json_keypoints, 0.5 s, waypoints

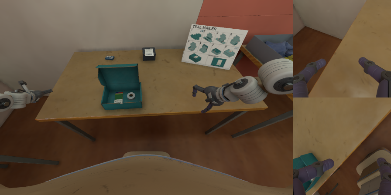R 397 -258 172, 44 25 -86, -67 -54 -50, 86, tips 0 -23 130, 0 79 144. L 492 662 93, 64 39 -67, 52 -86 0, 67, tips 0 42 146, 0 -41 146. Base. Head 0 55. Camera 87 -3 632, 57 0 -82, 0 -100 0
{"right": {"points": [343.9, -288.6, 275.5, 432.2, -229.5, 198.6, 361.1, -286.7, 145.5], "thumb": [0.0, -22.6, 129.7], "index": [0.0, 79.5, 144.4]}, "left": {"points": [415.7, 615.6, 173.1, 514.5, 624.7, 92.8, 469.8, 698.8, 93.0], "thumb": [0.0, 42.0, 146.0], "index": [0.0, -41.2, 146.3]}, "base": [0.0, 0.0, 0.000], "head": [0.000, 0.961]}

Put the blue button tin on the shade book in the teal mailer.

{"right": {"points": [345.2, -285.2, 275.9, 433.3, -226.4, 198.7, 362.3, -283.7, 146.0], "thumb": [0.0, -22.5, 129.9], "index": [0.0, 79.4, 144.4]}, "left": {"points": [417.2, 618.5, 170.5, 515.8, 627.3, 89.9, 470.9, 701.8, 90.0]}, "base": [50.1, 79.6, -0.247]}
